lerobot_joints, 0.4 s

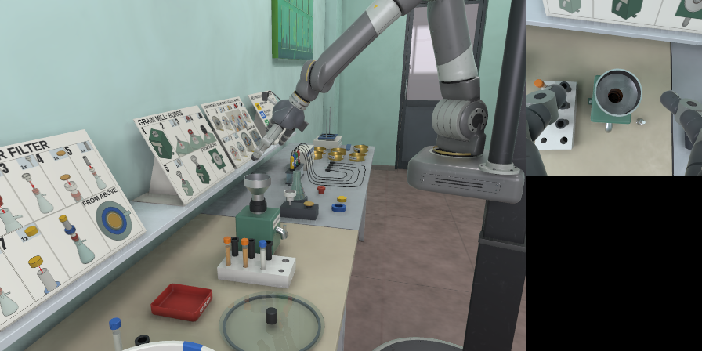R joints -54 12 -21 123 141 -17 -29, 574 277 1150, 60 12 -79, 29 -96 7, 107, tips 0 -66 176, 30 124 158, 0 64 178, -30 120 161. Torso joints 853. Camera -74 1260 1397, 53 -80 -28, -84 -55 -2
{"j1.pos": -54.1, "j2.pos": 11.6, "j3.pos": -20.8, "j4.pos": 122.8, "j5.pos": 140.6, "j6.pos": -17.3, "j7.pos": -29.3, "grip.pos": 70, "thumb_x.pos": 0.0, "thumb_y.pos": -66.4, "thumb_z.pos": 176.2, "index_x.pos": 30.3, "index_y.pos": 123.8, "index_z.pos": 157.8, "middle_x.pos": 0.0, "middle_y.pos": 64.1, "middle_z.pos": 178.3, "ring_x.pos": -30.3, "ring_y.pos": 120.2, "ring_z.pos": 161.0, "t1.pos": 853.2}

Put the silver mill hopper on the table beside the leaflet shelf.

{"j1.pos": -52.2, "j2.pos": 14.0, "j3.pos": -19.3, "j4.pos": 119.7, "j5.pos": 148.5, "j6.pos": -21.0, "j7.pos": -25.4, "grip.pos": 71, "thumb_x.pos": 0.0, "thumb_y.pos": -66.4, "thumb_z.pos": 176.2, "index_x.pos": 30.3, "index_y.pos": 125.1, "index_z.pos": 157.1, "middle_x.pos": 0.0, "middle_y.pos": 64.7, "middle_z.pos": 178.1, "ring_x.pos": -30.3, "ring_y.pos": 124.0, "ring_z.pos": 157.6, "t1.pos": 853.2}
